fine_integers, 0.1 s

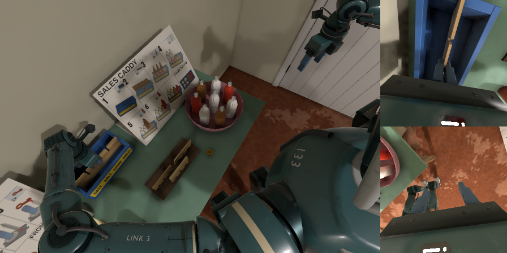R 366 -333 231, 1 0 -100, 0 -100 0, 70. L 495 519 68, 2 -3 -100, -88 -47 -1, 5. Base. Camera 121 276 762, 41 -18 -89, -49 -87 -5
36627,-33319,23103,-31388,-19,-139,7003,49518,51932,6827,26783,-16126,576,451,0,0,0

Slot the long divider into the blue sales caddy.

36672,-33323,23085,-31388,-19,-132,7003,49513,51937,6742,26783,-16126,576,2051,6,-3,-1
